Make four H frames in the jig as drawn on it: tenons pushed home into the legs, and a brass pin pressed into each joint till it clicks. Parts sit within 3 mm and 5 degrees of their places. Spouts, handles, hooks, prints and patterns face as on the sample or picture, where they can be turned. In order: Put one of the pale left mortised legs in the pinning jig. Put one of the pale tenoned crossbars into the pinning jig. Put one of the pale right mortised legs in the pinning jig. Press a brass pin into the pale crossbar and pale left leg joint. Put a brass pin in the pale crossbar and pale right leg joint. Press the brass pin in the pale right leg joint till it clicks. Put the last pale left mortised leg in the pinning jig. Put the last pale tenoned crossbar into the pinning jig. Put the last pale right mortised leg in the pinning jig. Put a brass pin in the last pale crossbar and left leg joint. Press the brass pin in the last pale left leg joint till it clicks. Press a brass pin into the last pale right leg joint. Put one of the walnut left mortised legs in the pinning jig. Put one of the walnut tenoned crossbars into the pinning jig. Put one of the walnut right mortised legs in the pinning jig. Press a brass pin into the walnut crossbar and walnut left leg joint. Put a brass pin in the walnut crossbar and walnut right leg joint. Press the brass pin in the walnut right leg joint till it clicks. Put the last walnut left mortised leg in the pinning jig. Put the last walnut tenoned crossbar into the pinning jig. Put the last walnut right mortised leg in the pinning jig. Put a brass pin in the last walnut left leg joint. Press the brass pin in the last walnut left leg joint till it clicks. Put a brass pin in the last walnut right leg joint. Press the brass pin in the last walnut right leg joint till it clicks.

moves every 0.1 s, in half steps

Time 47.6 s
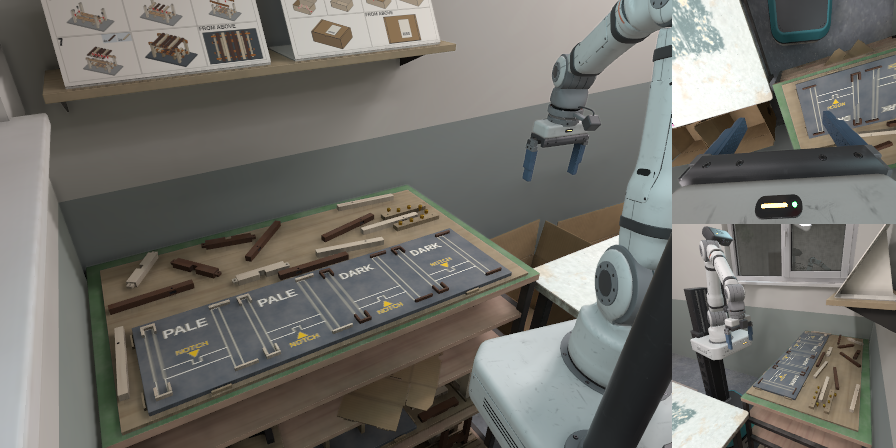C531 R622616494500600501404501472110e615512413

hold
B500500498
B501500492
B501500482
B501500469
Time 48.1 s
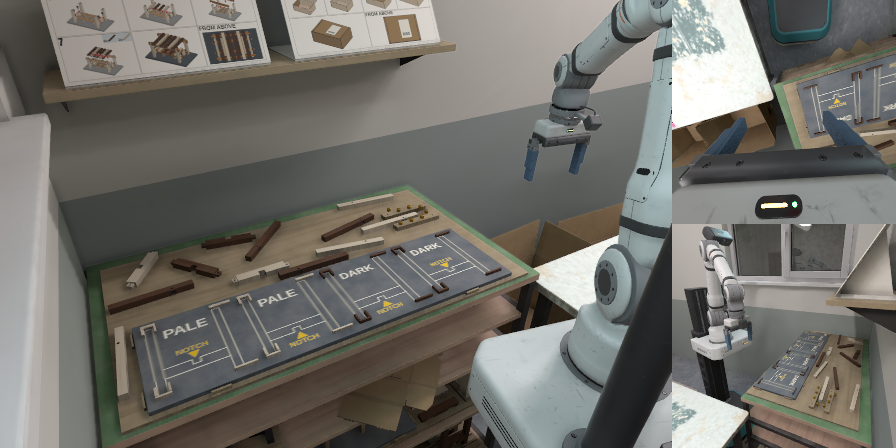C531 R623616494500600501403501474110e615512413

R502500500 B502500457
B503499445
R502500500 B503499434
B503499424
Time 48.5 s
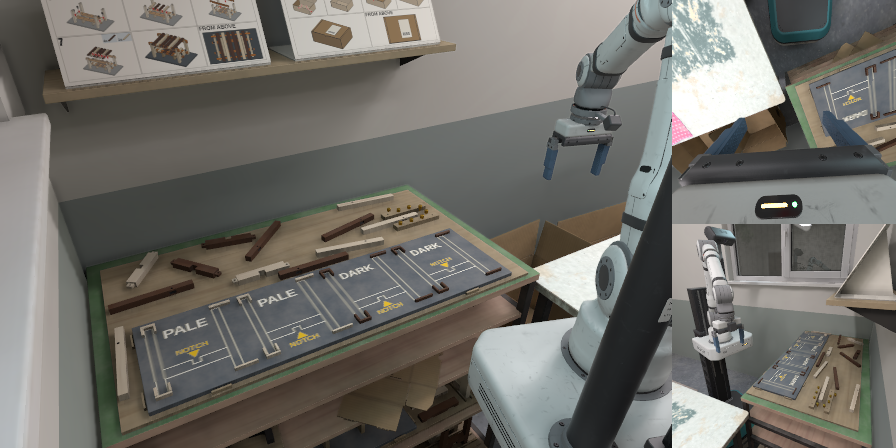C531 R634616494500600501402500483110e618512414

R500500498 B504498414
R504500501 B506496405
B505497397
B504497391
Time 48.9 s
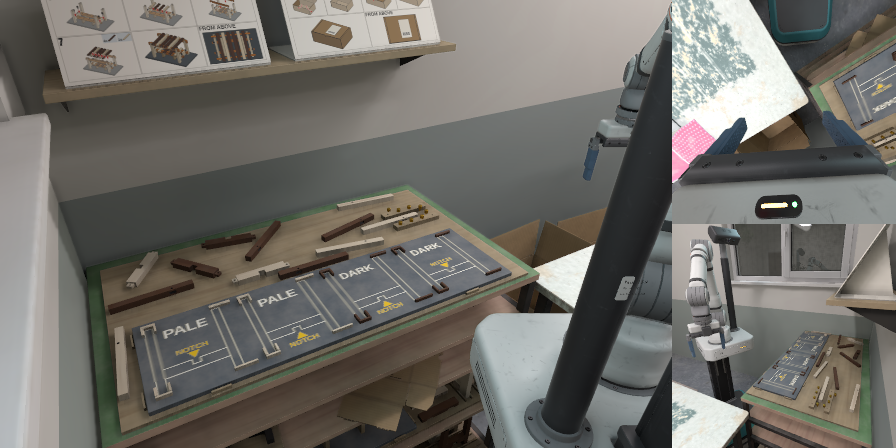C531 R656616490500600500400500502110e625512414

B506493391
R505504503 B506492390
B503494387
B505491387
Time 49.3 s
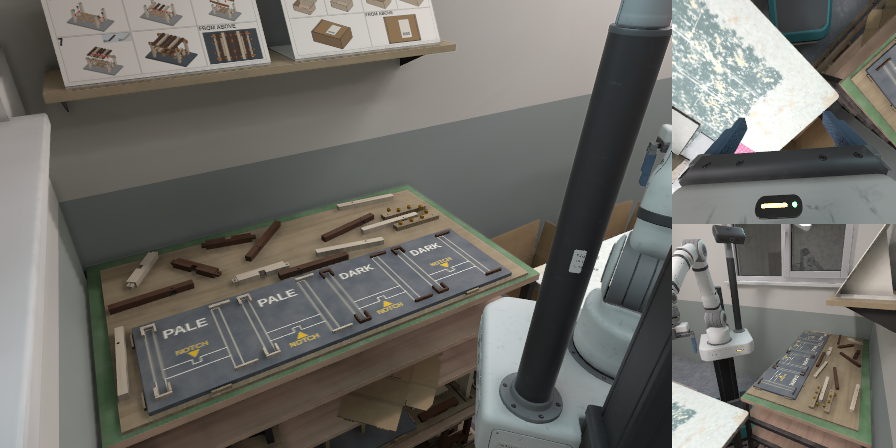C531 R685615475501600500405501530110e634512413

B508485395
R515508506500502502500 B505489400
R490496498 B504489400
B508483414
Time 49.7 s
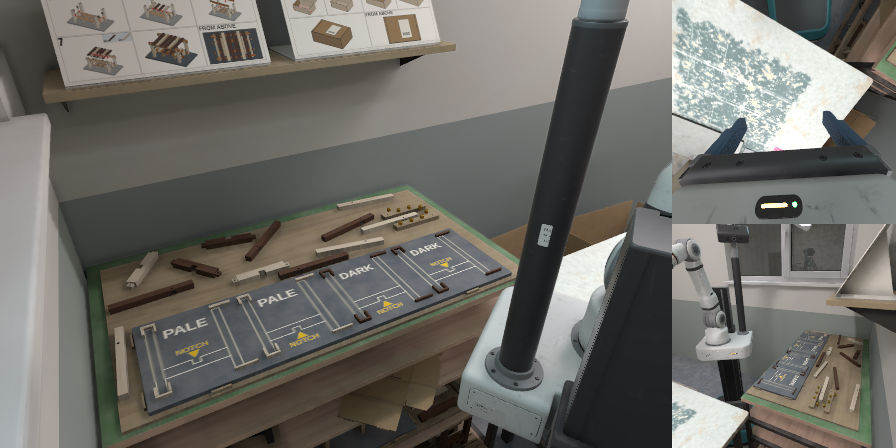C531 R710615455502600501417501555110e644512409

B506483423
B502486426
R484490500 B503482433
B503479443
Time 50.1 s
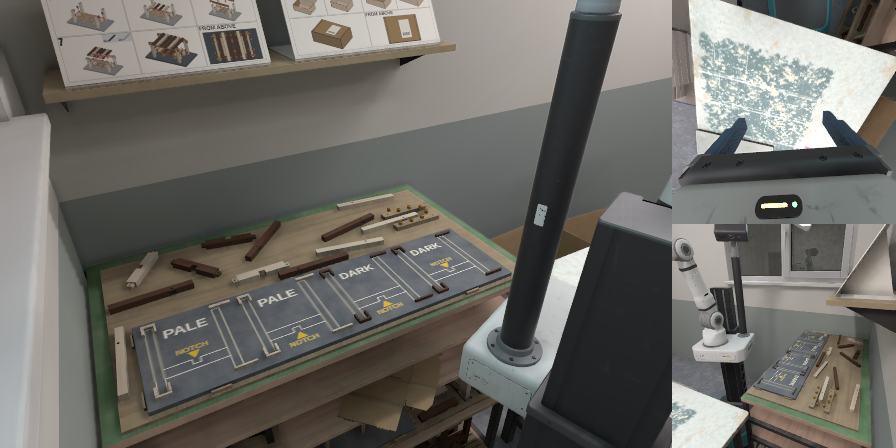C531 R725616440501600500428500569110e651512406

B500481445
B500479449
B500476464
B498476471
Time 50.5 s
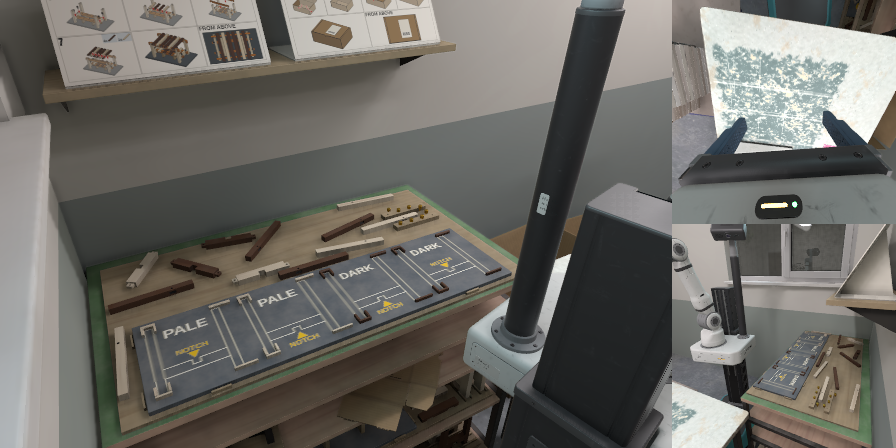C531 R732616430501600500436500577110e655512403

R498500501500498500500 B497476479
R493496503 B496475488
B492475495
B486475497
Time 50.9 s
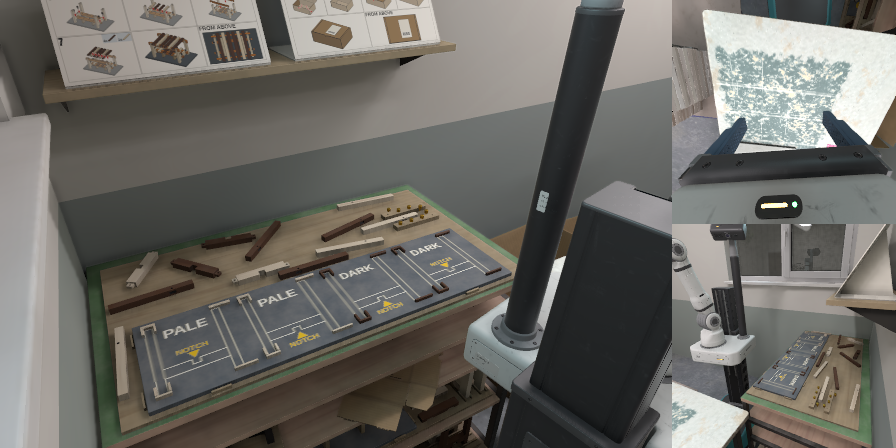C531 R732616428500600500437500578110e655512402

B478476495
B470477487
B463478485
B457479483
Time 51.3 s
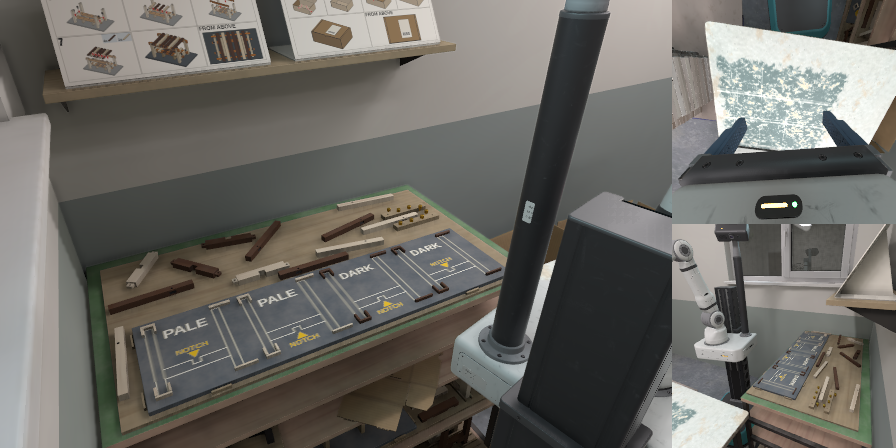C531 R723616422501600500436500577110e647512397

B451480482
B446481481
B442482481
B438482481
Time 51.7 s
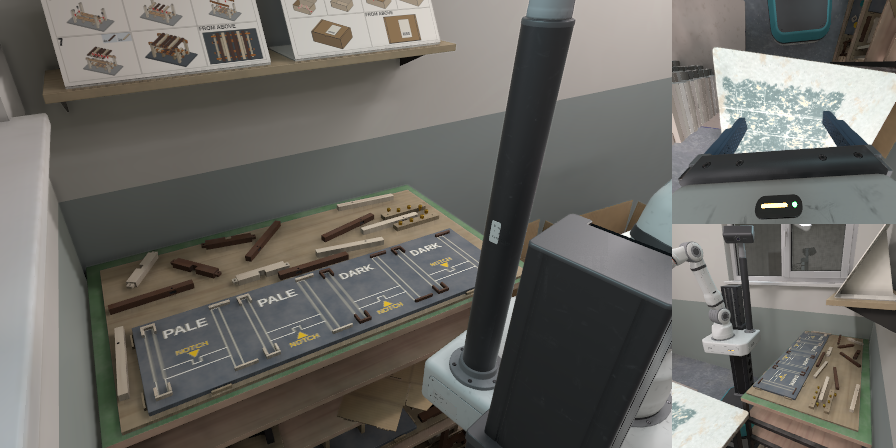C531 R707616409501600500436500577110e632512384

B435483482
B433484482
B433485481
B434486481
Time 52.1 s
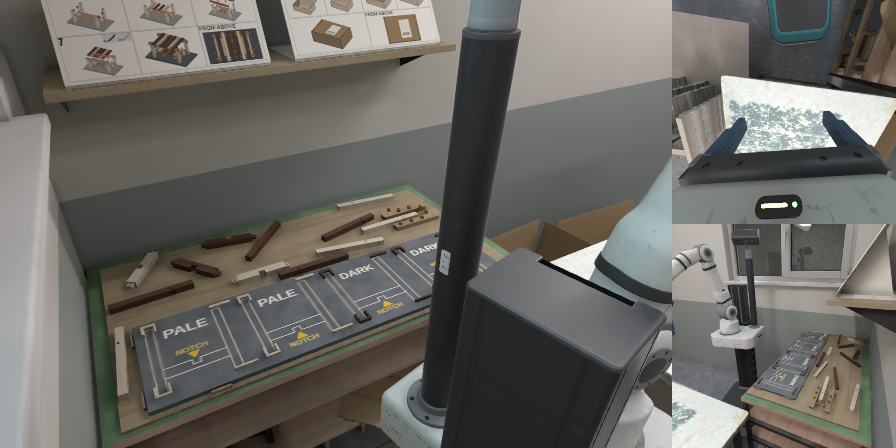C531 R687616392501600500436500576110e613512368

R500500502 B435487481
B438487481
B441488481
B445489482
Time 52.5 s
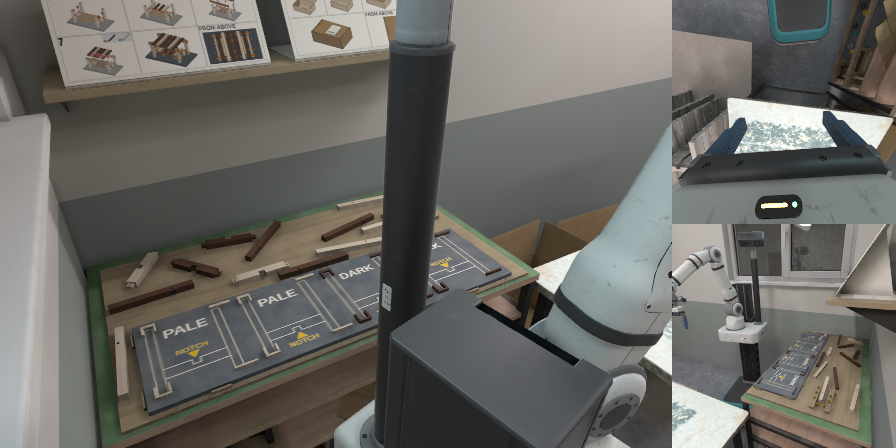C531 R669616377501600500436500576110e595512353

B450489482
B456490482
B463490481
B470490481
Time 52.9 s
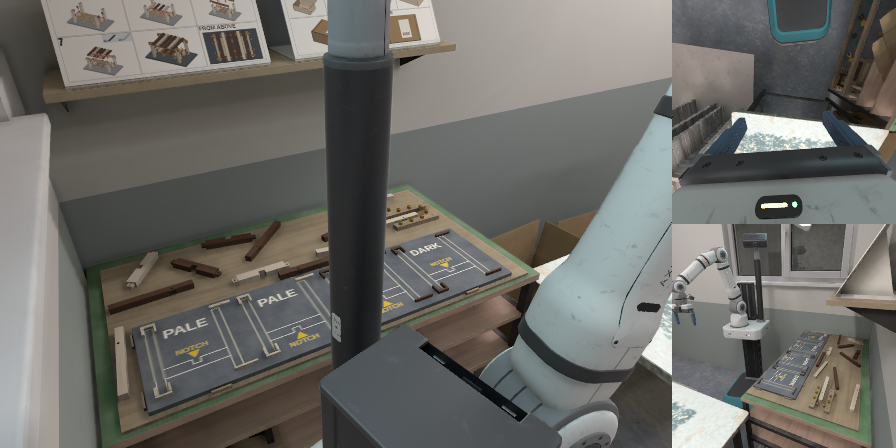C531 R657616367501600500436500576110e581512342

B477491482
B485491482
hold
B498491488
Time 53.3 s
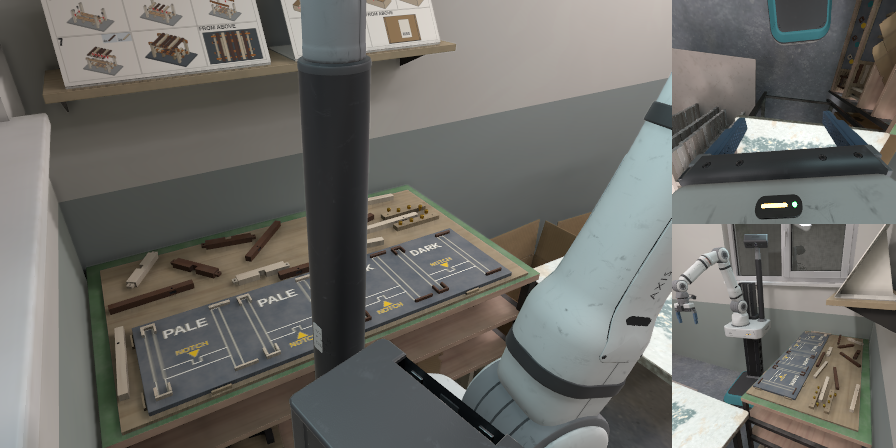C531 R654616362501600500437500577110e577512337

B501491500
B504491513
B506491526
B508491542
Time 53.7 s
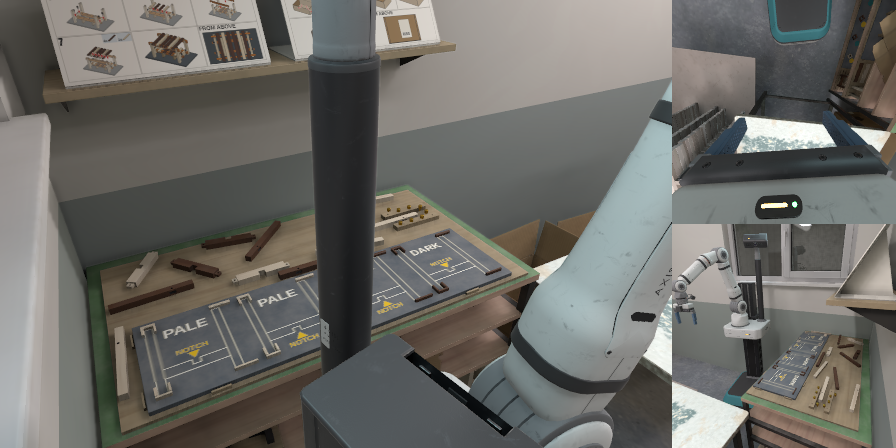C531 R655616364501600500437500577110e578512338

R500500502 B510492558
R498500501 B513493571
B515494584
R499500504 B516494595
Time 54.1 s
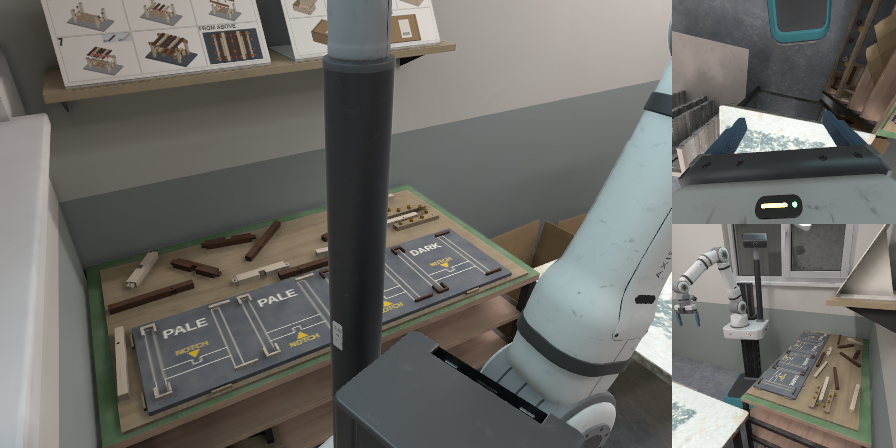C531 R655616378501600500430500571110e581512345

B518496606
B520497614
B522499622
R499502504 B522500630
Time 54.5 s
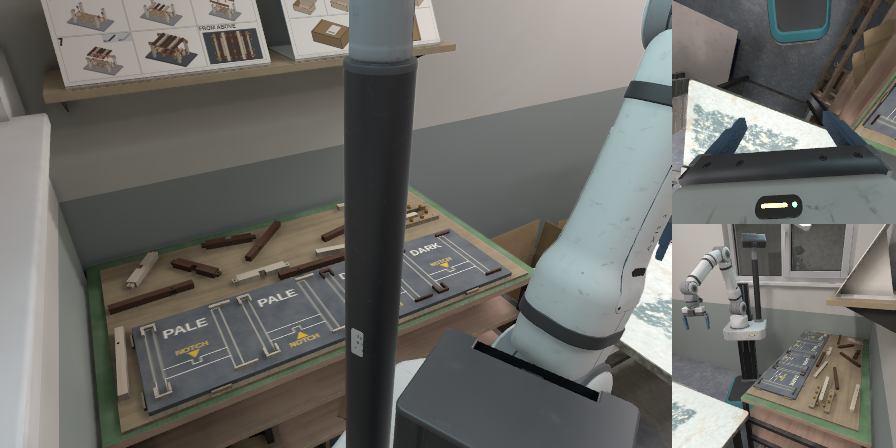C531 R647616407501600500416500555110e581512357

R498500500500498500500 B523502634
B525505634
B526507637
B526507637
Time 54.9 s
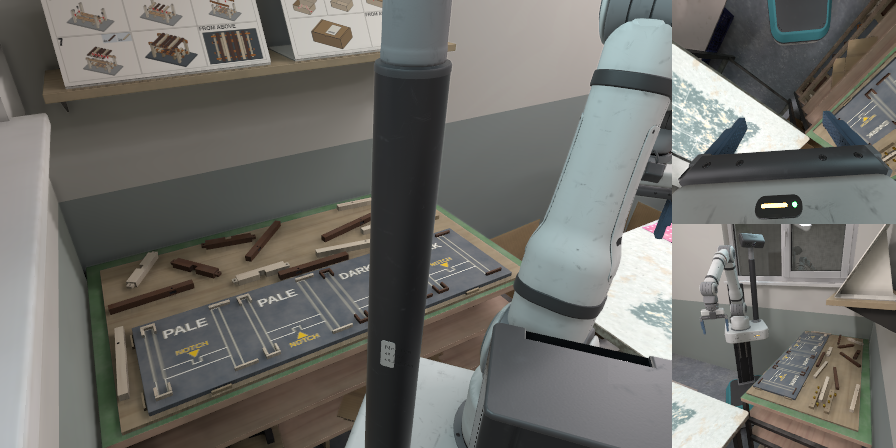C531 R628616437500600500404500529110e579512372

B528512631
B530515619
B526510607
B524511601
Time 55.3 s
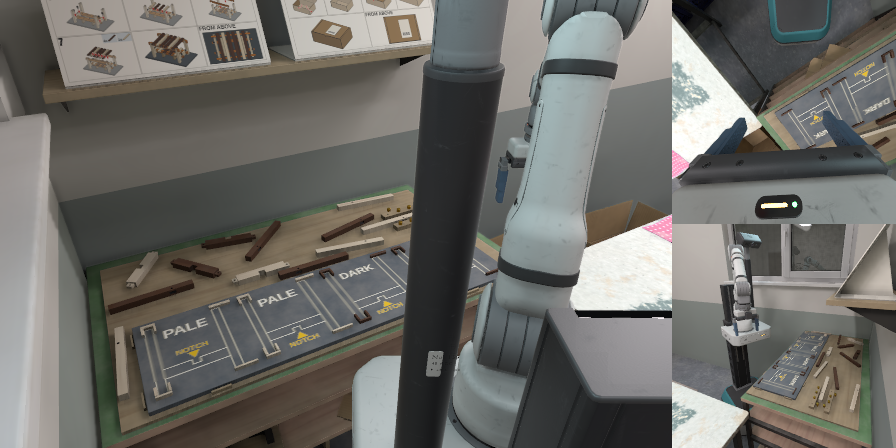C531 R597615466500600501400500498110e570512389

R505498497 B526518581
B522516578
R507498496 B519515578
R514496491502502500500 B520522564
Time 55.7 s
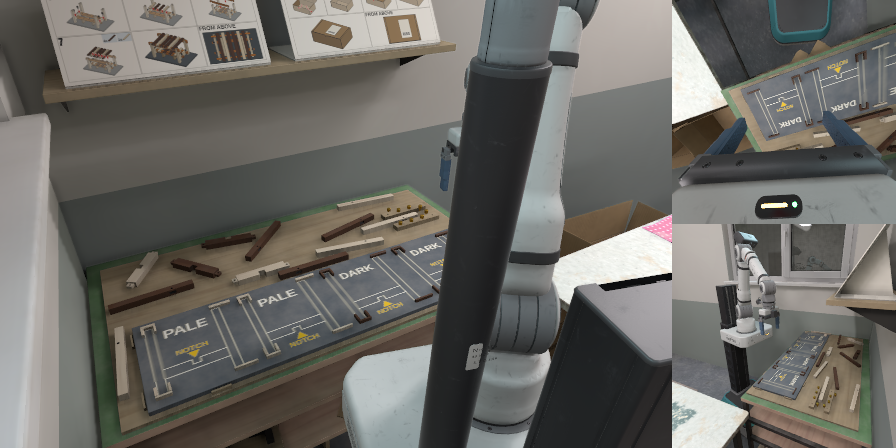C531 R572615481500600501403500477110e560512402

B519523563
B515520562
B515524556
B513526549
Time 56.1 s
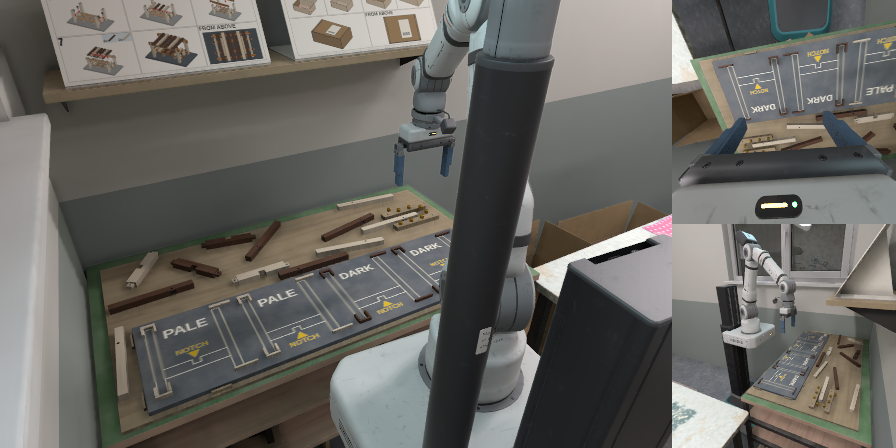C531 R544616492500600501409501459110e550512410

B509525545
R509496496 B507527537
R504498499 B506530524
B504530518
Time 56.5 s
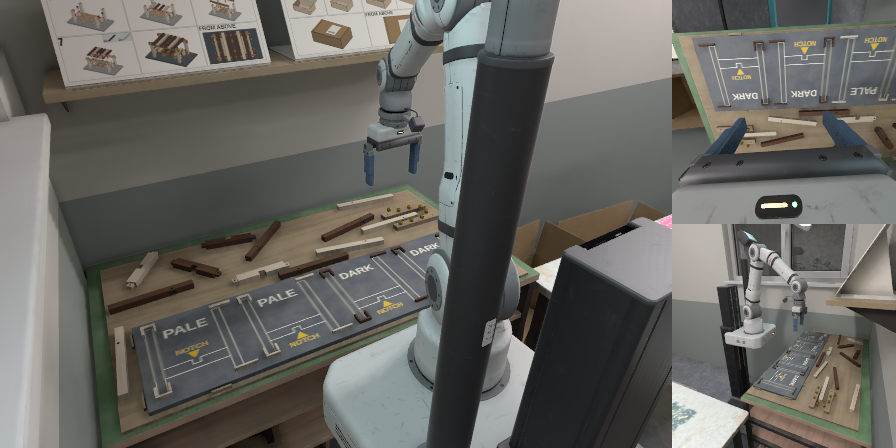C531 R529616494501600501414501450110e544512414

B503530515
B502530508
R498500500
hold
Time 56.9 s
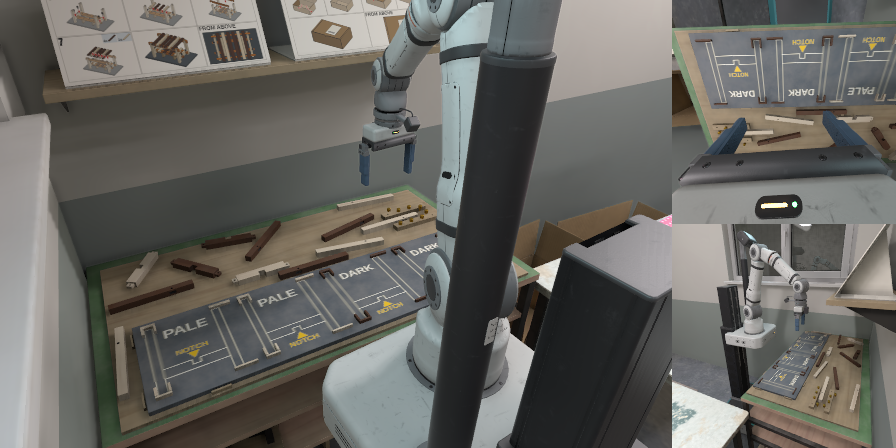C531 R528616494500600501414501448110e543512415

hold
hold
hold
R502500500
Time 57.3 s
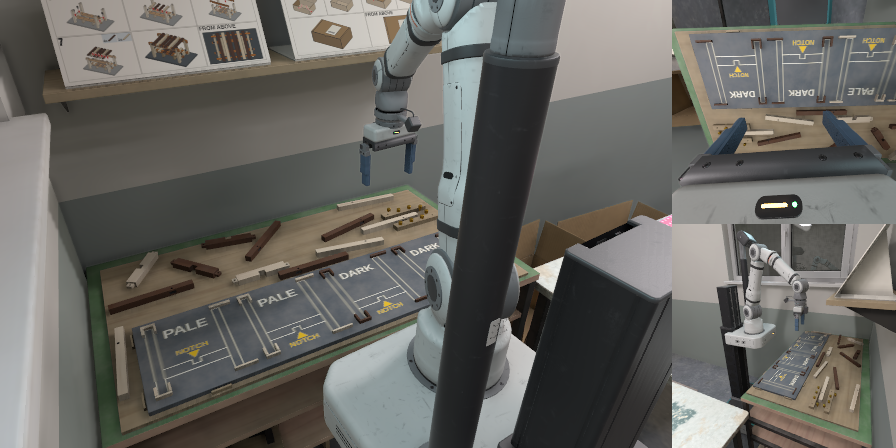C531 R528616494500600501414501448110e543512414

hold
hold
B500500500
R500506500
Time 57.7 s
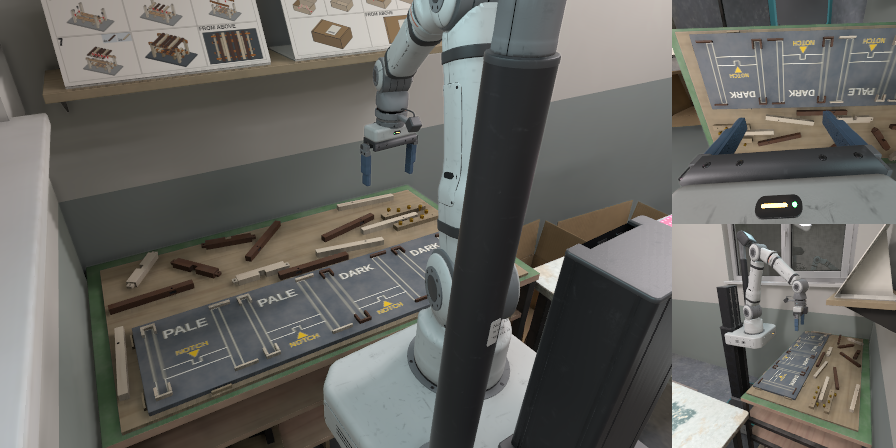C531 R529616494500600501414501448110e543512414

R500518498e500518500
R500536500e500536500
R500548502e500548500
R502548500e500546502
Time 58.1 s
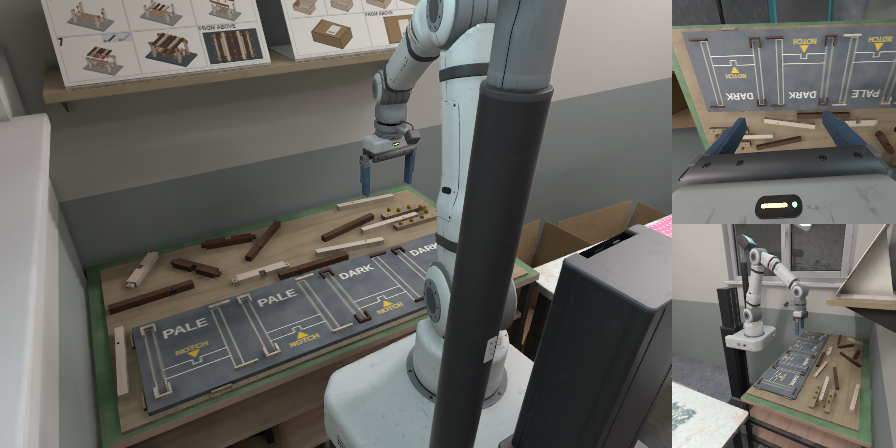C531 R528622494500600501414501448110e543518415

R502542499e500544498
R500528500e501534496
hold
R500498500
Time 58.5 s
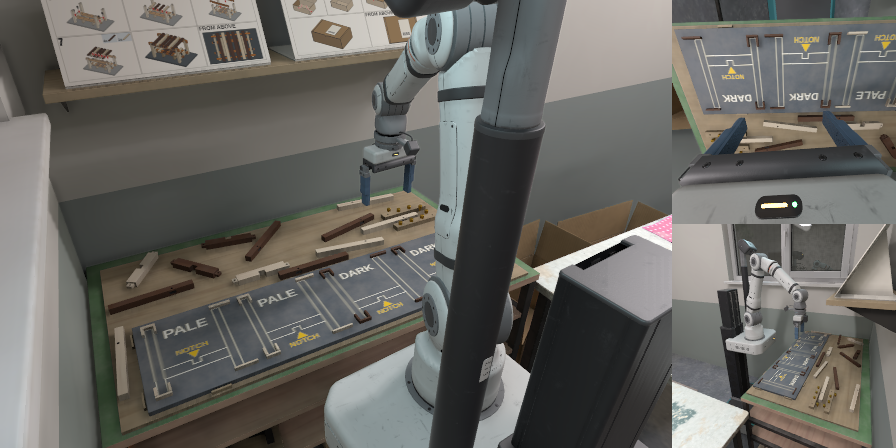C531 R529628494500600501414501448110e543525414

hold
hold
hold
R498506501500496500460
R496512507500492500460
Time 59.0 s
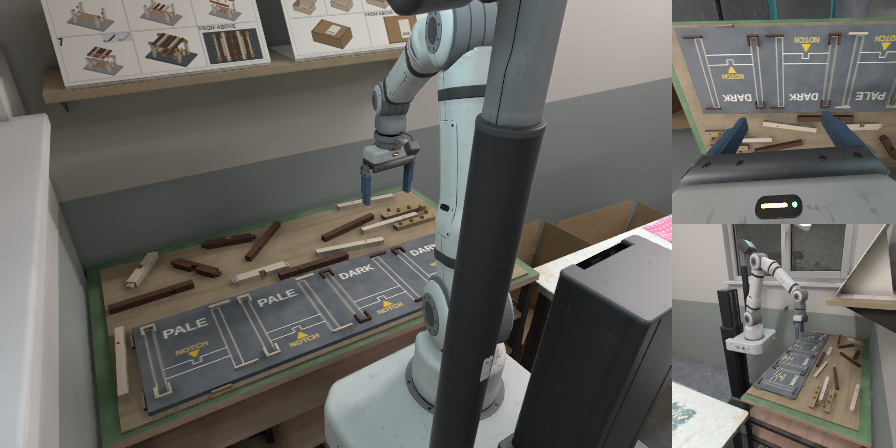C531 R528629494500600501415501447102e543525414

R491524514500482500460
R485534521500472500460
R480542526500464500460
R479546528500462500460
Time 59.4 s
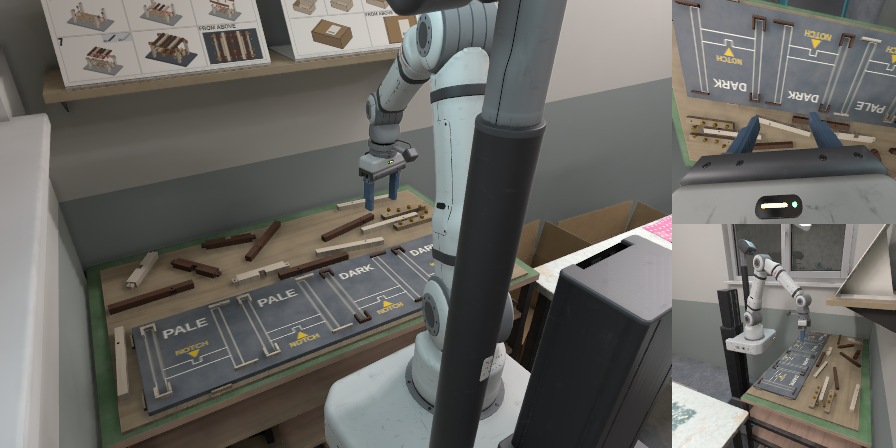C531 R525636499500600501428501431066e541527421

R479546528500462500460
R481546528500464500500
R479546528500464500500
R479546530502462500500
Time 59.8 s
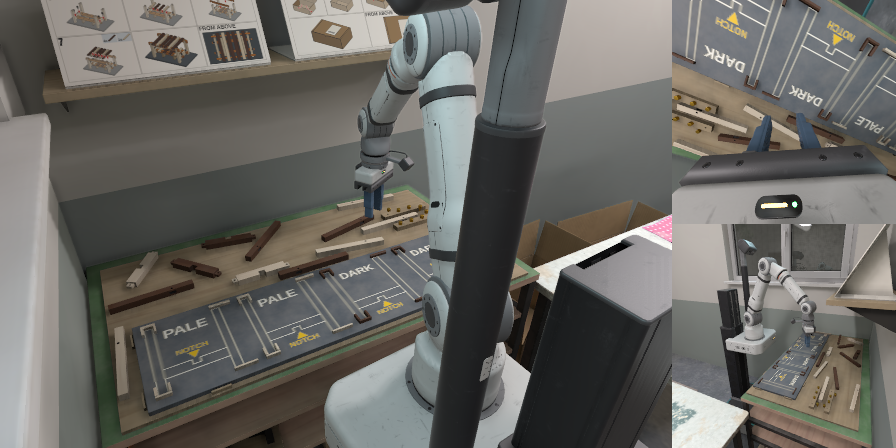C531 R522644504500600500445501416034e538532431

R479546528500462500500
R481546528500462500500
R481546528500462502500
R479546528501462502500
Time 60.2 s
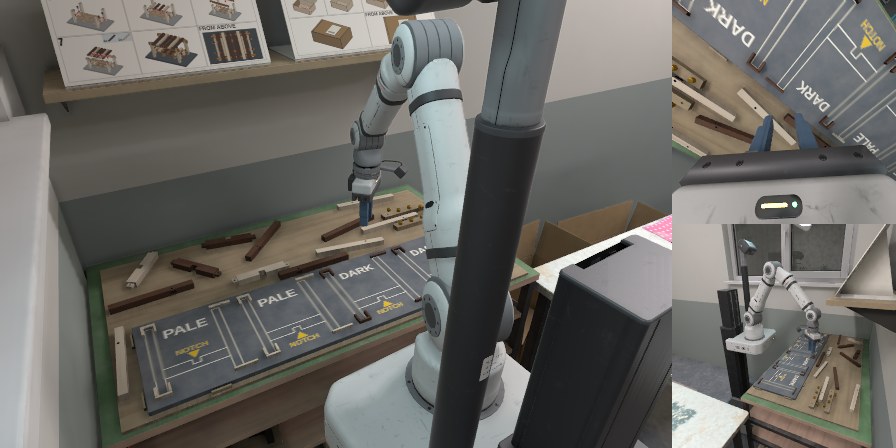C531 R517655511500600500473500404030e535537440

R479544528502462500500
R479544528500462500500
R479546528500462500500
R481546528500464500500
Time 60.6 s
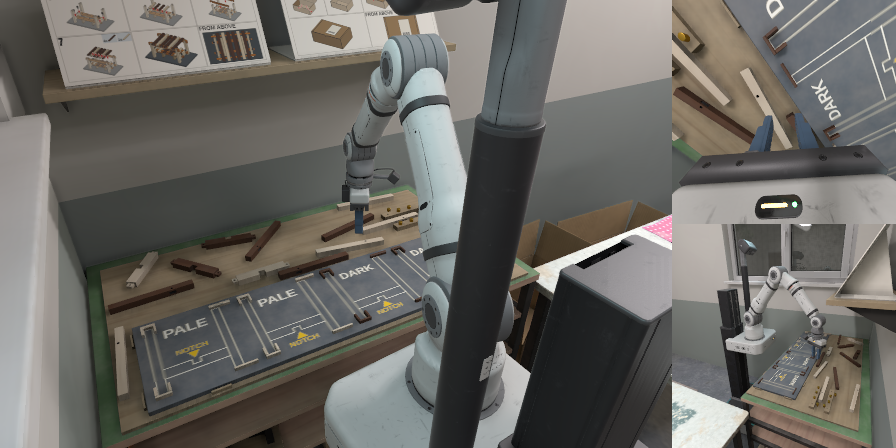C531 R513663516500600500497500400030e531544448

R481544528502464500500
R479540528502464500500
R482536525500466500500
R485530521500472500500
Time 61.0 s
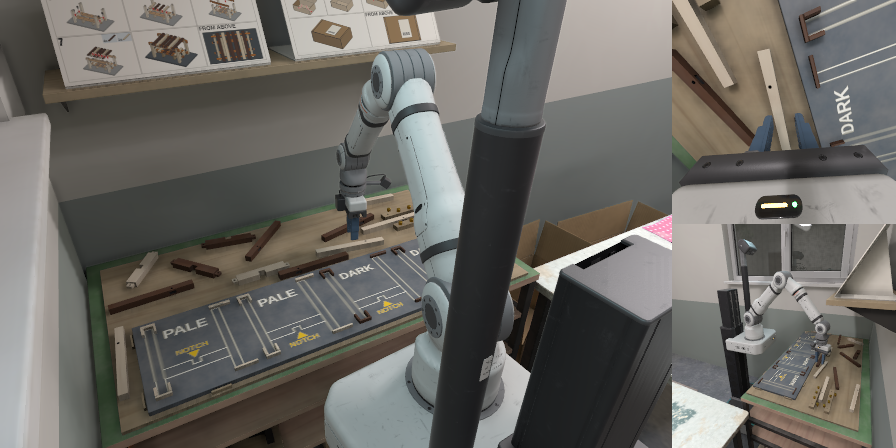C531 R509672522500600500524500403030e528551455

R491522514500482500500
R494516507502490500500
hold
R500504500500498500500
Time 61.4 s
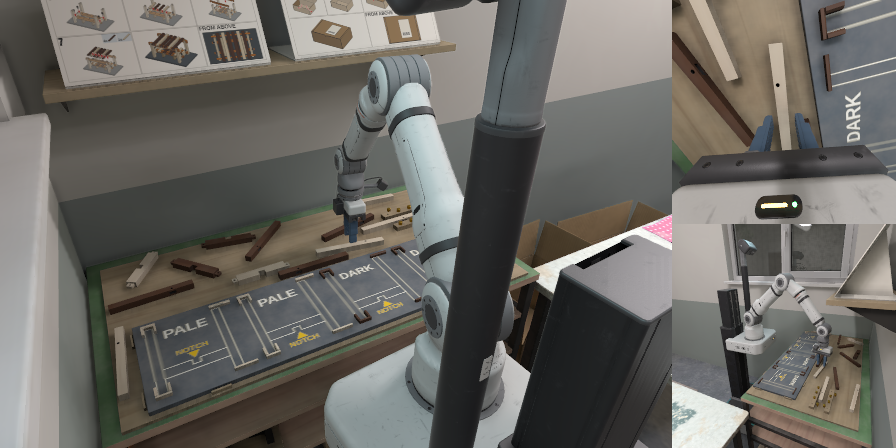C531 R508675524500600501531501405030e527554458

R500500500
hold
hold
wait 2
R500518500
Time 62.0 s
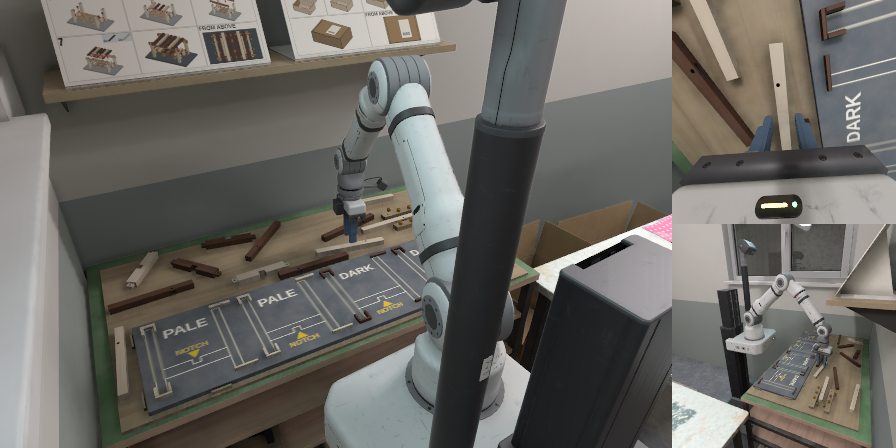C531 R508675524500600501531501405030e527554458

R500534502
R500544502
R500538502502500500469
R500526498
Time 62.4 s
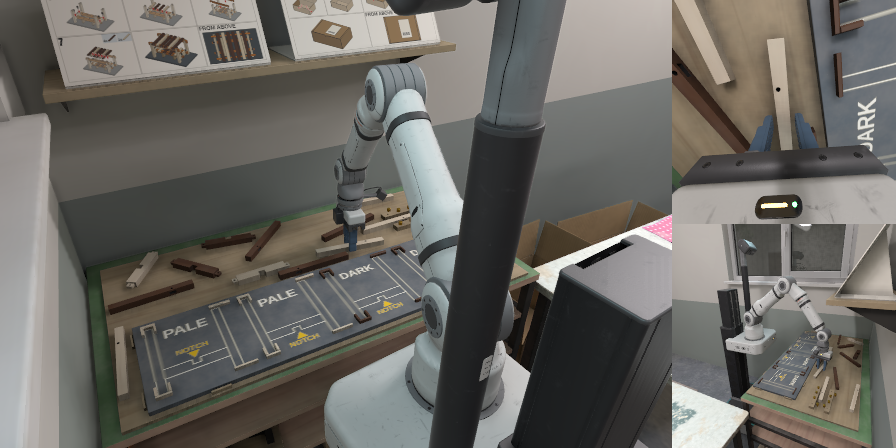C531 R508682524500600501531501405030e526558461

R500512498
hold
R500500500
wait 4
R500482500
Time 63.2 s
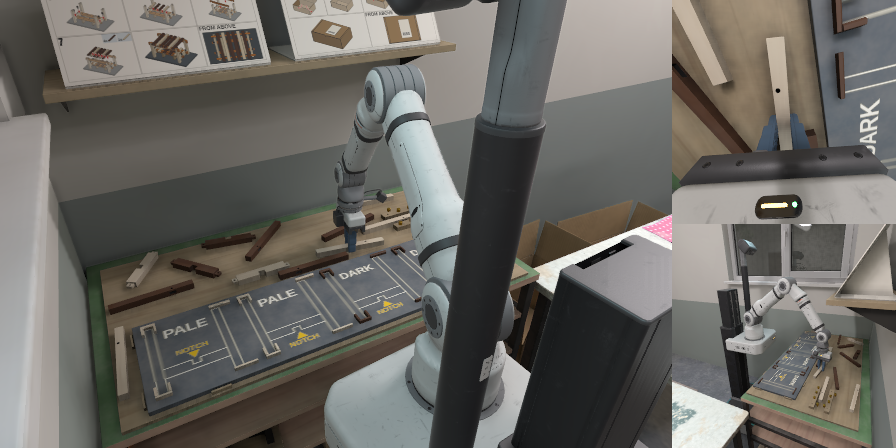C531 R508684524500600501531501405016e525559462

R497464497
R485448484500506500500
R468448468500512500500
R447466445498522500500
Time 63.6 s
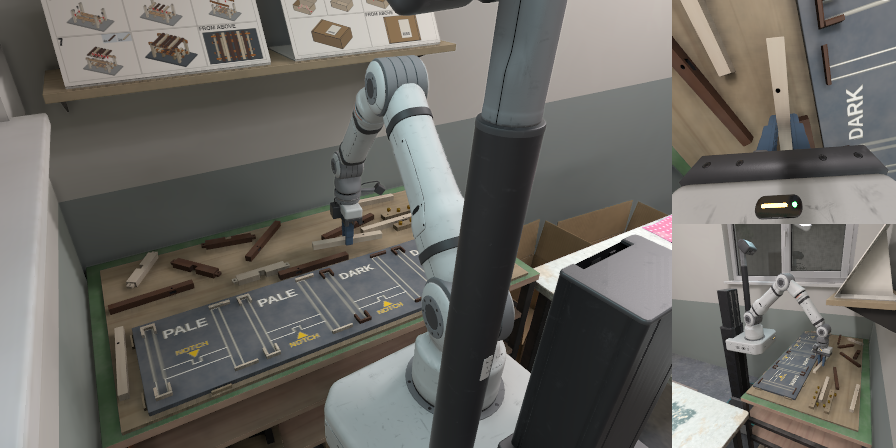C531 R506677522500600501528501404016e525553457

R429486426498528500500
R420498418500532500500
R419498417500532502500
R419498416500532502500
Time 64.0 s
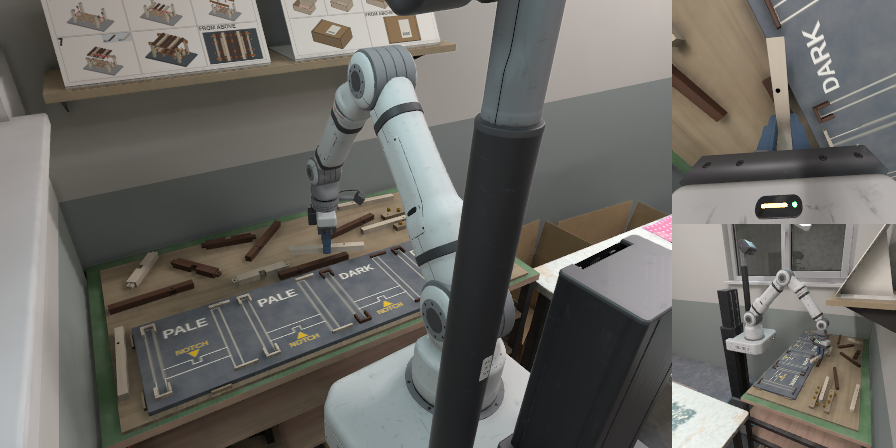C531 R491674507500600501509501400016e517548448

R419500416500532500500
R417500417500532500500
R417500417498532501500
R419500417498532501500
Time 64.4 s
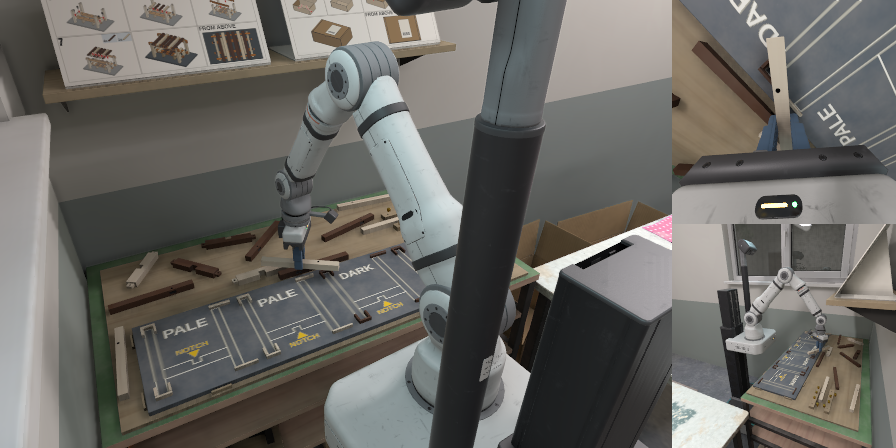C531 R473674488500600501484501401016e508545439

R419500416500532500500
R419498416500532500500
R419498416500532500500
R419500417498532501500
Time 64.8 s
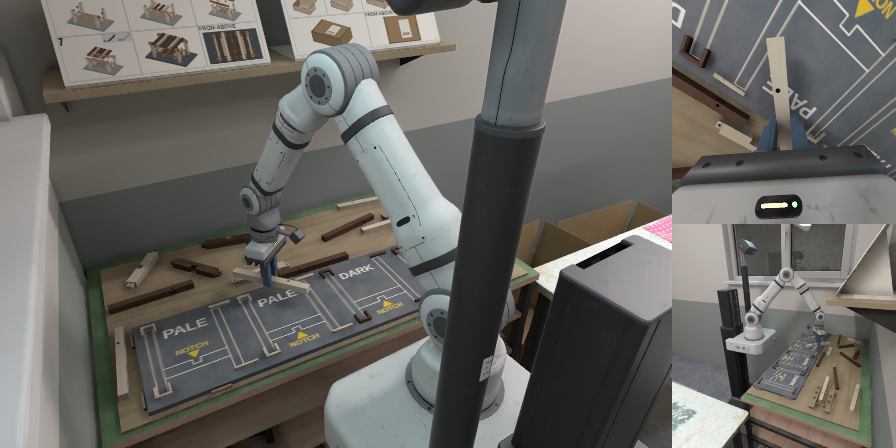C531 R456674471500600501462501407016e500545430

R419500416500532502500
R419500416500532500500
R419500416500532500500
R417500417498532501500
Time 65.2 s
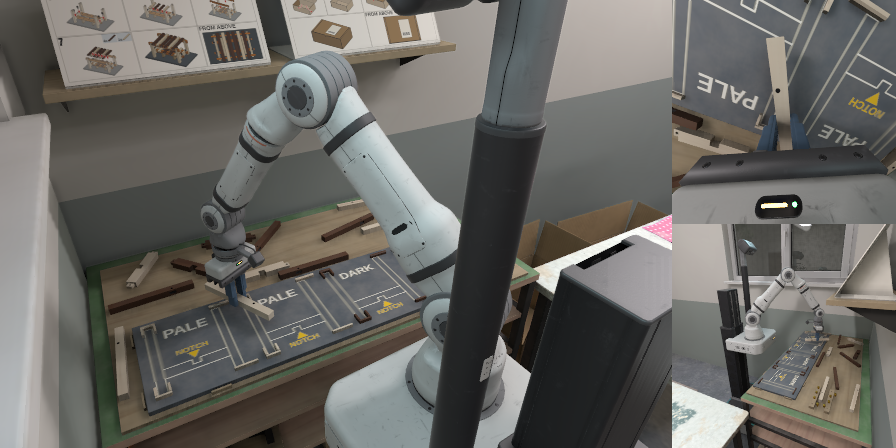C531 R439674454500600501442501418016e491546421

R419500417498532501500
R419498417500534500500
R419500416500534500500
R419500416500532500500
